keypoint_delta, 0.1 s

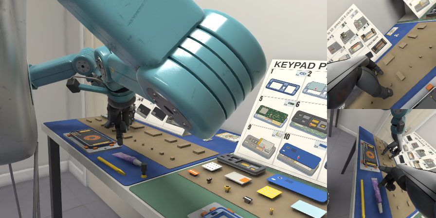R -101 200 603, 0 100 0, 1 0 100, 0, tips 51 87 90, 15 62 128, 6 43 74. L -131 208 835, 3 100 -2, -82 1 -58, 32, tips 16 -14 126, 16 -78 127, 6 -43 71. Base. Camera 252, 1 19 98, 100 -4 0

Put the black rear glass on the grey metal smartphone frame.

R478508518502501500499501500t479457490i496494498m500500500 L489498553479499487518499517t499516499i500482499m500500503
